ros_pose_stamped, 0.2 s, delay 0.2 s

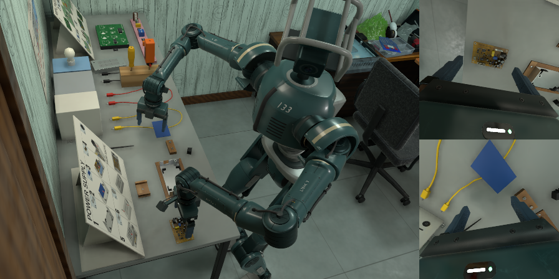R 402 -341 70, 2 -4 -100, -78 62 -4, 92. L 452 116 68, 1 0 -100, -9 -100 0, 110. Base. Camera 778 715 1129, -38 -60 -70, -90 42 12
right_pose: {position: {x: 0.4019, y: -0.3411, z: 0.0695}, orientation: {x: 0.434, y: -0.900, z: 0.024, w: 0.001}}
right_gripper: {position: 0.0922}
left_pose: {position: {x: 0.4516, y: 0.1160, z: 0.0681}, orientation: {x: 0.999, y: -0.043, z: 0.003, w: 0.001}}
left_gripper: {position: 0.1100}
base: {forward: 0.0000, left: 0.0000, turn_left: 0.000}

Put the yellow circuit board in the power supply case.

right_pose: {position: {x: 0.3591, y: -0.3502, z: 0.0681}, orientation: {x: 0.623, y: -0.781, z: 0.028, w: 0.033}}
left_pose: {position: {x: 0.4515, y: 0.1160, z: 0.0683}, orientation: {x: 0.999, y: -0.043, z: 0.003, w: 0.000}}
base: {forward: 0.0000, left: 0.0001, turn_left: 0.000}
